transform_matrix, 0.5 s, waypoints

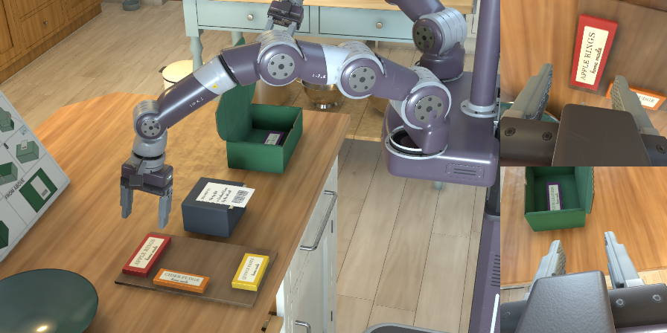R 521 -298 198, 11 82 -56, 98 1 20, 50. L 578 465 108, 14 8 -99, -99 1 -14, 73. Base. Camera -78 1601 983, 30 -81 -51, -95 -31 -5
right matrix: -0.168 0.980 0.109 0.521 0.566 0.006 0.824 -0.298 0.807 0.201 -0.556 0.198; gripper: 0.050
left matrix: 0.004 -0.989 0.145 0.578 -0.997 0.007 0.079 0.465 -0.079 -0.145 -0.986 0.108; gripper: 0.073
base: 0.000 0.000 0.000

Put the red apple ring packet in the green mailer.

right matrix: -0.168 0.980 0.109 0.521 0.566 0.005 0.824 -0.298 0.807 0.200 -0.556 0.198
left matrix: 0.011 -0.997 0.082 0.579 -0.999 -0.007 0.048 0.461 -0.047 -0.082 -0.995 0.022
